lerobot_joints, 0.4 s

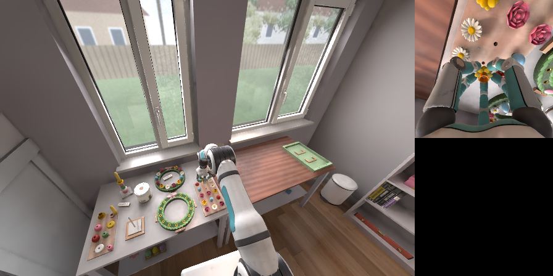R joints -1 65 69 0 45 -72, 715 8 69, 0 0 -100, 31 95 0, 29, tips 0 -22 146, 22 -6 146, 13 18 145, -14 19 145, -21 -7 146. Torso joints 702. Camera 29 164 965, 79 -22 -58, -26 -96 0
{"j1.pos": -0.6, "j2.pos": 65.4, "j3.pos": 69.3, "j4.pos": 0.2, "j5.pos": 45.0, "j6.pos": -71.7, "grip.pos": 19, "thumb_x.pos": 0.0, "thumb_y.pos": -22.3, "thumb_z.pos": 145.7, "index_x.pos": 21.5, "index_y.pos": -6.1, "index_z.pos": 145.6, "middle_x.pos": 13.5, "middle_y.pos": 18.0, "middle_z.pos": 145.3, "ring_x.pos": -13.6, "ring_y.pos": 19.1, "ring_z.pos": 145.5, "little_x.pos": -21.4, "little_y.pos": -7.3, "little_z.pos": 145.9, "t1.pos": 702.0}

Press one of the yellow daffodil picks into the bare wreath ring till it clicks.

{"j1.pos": -6.4, "j2.pos": 59.2, "j3.pos": 75.9, "j4.pos": 0.0, "j5.pos": 44.7, "j6.pos": -67.9, "grip.pos": 9, "thumb_x.pos": 0.0, "thumb_y.pos": -1.6, "thumb_z.pos": 133.5, "index_x.pos": -7.9, "index_y.pos": 2.1, "index_z.pos": 125.4, "middle_x.pos": -3.7, "middle_y.pos": -5.7, "middle_z.pos": 126.2, "ring_x.pos": 4.5, "ring_y.pos": -5.7, "ring_z.pos": 126.2, "little_x.pos": 7.9, "little_y.pos": 2.8, "little_z.pos": 125.5, "t1.pos": 701.9}
